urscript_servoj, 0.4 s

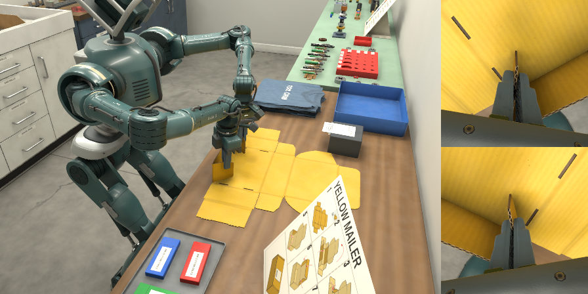R joints 95 28 -102 103 93 -80 30, 429 -83 63, -2 -1 -100, 70 -72 -1, 2. L joints 98 30 -107 105 94 -76 29, 428 91 61, 0 -1 -100, -70 -71 0, 5. Torso joints 310. Base. Camera 737 -984 746, -29 79 -54, 94 34 0
servoj([1.6542, 0.4970, -1.7782, 1.7975, 1.6194, -1.4020, 0.5180]) # right
rq_move(251) # right
servoj([1.7182, 0.5194, -1.8626, 1.8324, 1.6380, -1.3222, 0.5085]) # left
rq_move(243) # left
set_torso([0.310])
set_base([0.000, 0.000, 0.0000])

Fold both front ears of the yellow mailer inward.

servoj([1.6630, 0.5761, -1.7932, 1.7905, 1.6132, -1.3879, 1.0983]) # right
rq_move(191) # right
servoj([1.7344, 0.5937, -1.8919, 1.8108, 1.6523, -1.3090, 1.0729]) # left
rq_move(190) # left
set_base([0.000, 0.000, -0.0001])
